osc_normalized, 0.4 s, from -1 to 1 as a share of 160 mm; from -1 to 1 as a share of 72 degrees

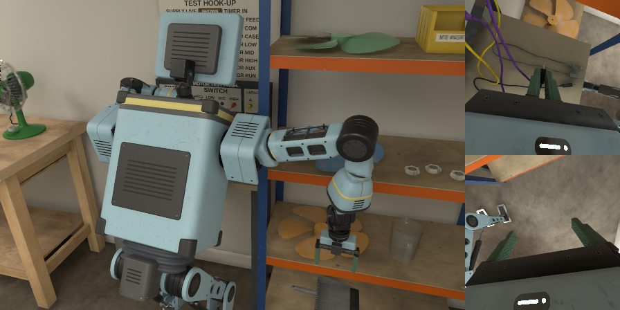R 103 -545 712, 0 -1 -100, 0 -100 1, 110. L 472 -6 922, 9 -58 -81, -99 -16 0, 11. Base. Camera -915 -597 1611, 83 34 -44, 37 -93 -3

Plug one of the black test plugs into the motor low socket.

[0.000, 0.000, 0.000, 0.000, 0.000, 0.000, -1.00, 0.129, -0.018, 0.026, -0.025, -0.010, 0.348, 1.00, 0.000, 0.000, 0.000]
